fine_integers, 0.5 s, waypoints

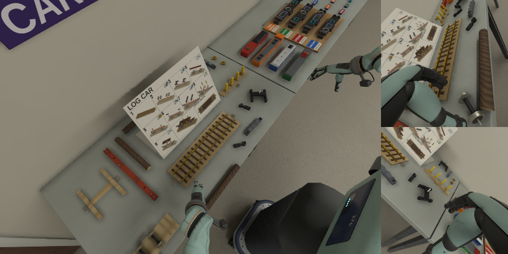R 337 -448 1057, 0 0 -100, 100 0 0, 81, tips 13 -10 103, 18 89 104, 3 90 105. L 453 207 937, 1 0 -100, -69 73 0, 64, tips 13 -1 105, 20 -78 105, 6 -78 106. Base. Camera 361 311 1711, 35 -35 -87, -76 -65 -4
33670,-44799,105701,-22188,-22204,9,8060,1261,-1034,10330,1784,8897,10428,339,8962,10529,45311,20679,93656,-11618,29103,-3,6438,1284,-58,10464,1995,-7758,10525,574,-7754,10578,0,0,0

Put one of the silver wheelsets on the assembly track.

33652,-44810,105701,-22183,-22199,-10,8060,1258,-1031,10331,1785,8896,10429,337,8961,10529,45303,20657,90105,-11109,29432,-12,6403,1292,-139,10468,1992,-7612,10523,572,-7665,10528,-3,4,-2
